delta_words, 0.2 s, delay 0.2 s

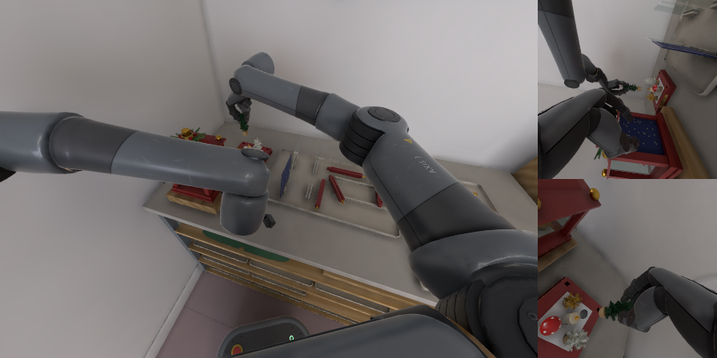R -101 341 653, 15 94 30, -90 0 43, 13, tips 17 32 124, 25 62 125, 6 61 124, -13 42 59. L -113 354 353, -59 66 46, -29 35 -89, 17, tips 17 -23 124, 25 -69 125, 6 -44 75, -13 -40 67. Base. Camera 516, 0 72 69, 100 0 0

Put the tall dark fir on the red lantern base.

R down 22 away 1 tipaway 0 close 13t501506499i500496499m500498500r500500500 L right 1 close 1t500500499i500500500m500500500r500501500 B500500500
